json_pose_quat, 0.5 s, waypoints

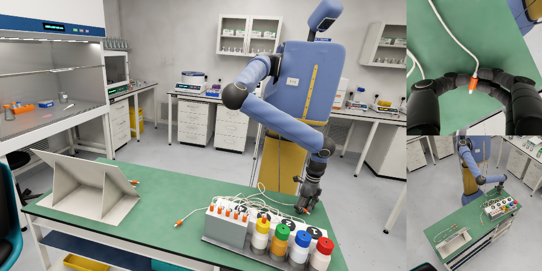R 577 120 2, -1 1 -100, -84 53 1, 11, tips 0 -19 158, 15 15 160, -15 14 160. Base. Camera 1560 -61 718, -86 -32 -38, -37 93 6
{"arm": {"position": [0.577, 0.120, 0.002], "rotation": [0.002, 0.482, -0.876, -0.006], "gripper": 0.011, "thumb": [0.000, -0.019, 0.158], "index": [0.015, 0.015, 0.160], "middle": [-0.015, 0.014, 0.160]}, "base": [0.000, 0.000, 0.000]}

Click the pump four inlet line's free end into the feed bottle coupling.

{"arm": {"rotation": [0.002, 0.483, -0.876, -0.006], "gripper": 0.000, "thumb": [0.000, -0.003, 0.150], "index": [0.015, 0.001, 0.153], "middle": [-0.015, 0.001, 0.154]}}
